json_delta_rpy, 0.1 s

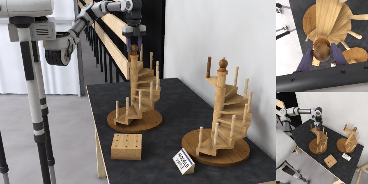R 619 -59 401, 0 0 -100, 99 15 0, 45. Base. Camera 281 -1510 746, 22 91 -36, 97 -24 0

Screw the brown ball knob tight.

{"arm": {"rotation": {"roll": 0.0, "pitch": 0.0, "yaw": 0.2}, "grip": 0.08}}
